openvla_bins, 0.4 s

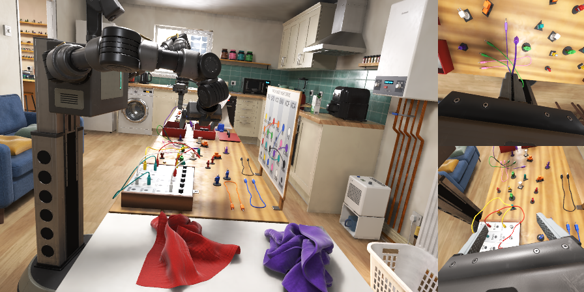R -78 -74 1075, -29 42 86, 95 3 31, 104. L -204 -205 1563, -13 97 22, -6 22 -97, 2. Base. Camera 1215, 10 -97 -23

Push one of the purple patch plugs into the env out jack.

130 125 134 131 127 129 241 131 104 124 128 136 131 0 128 128 128
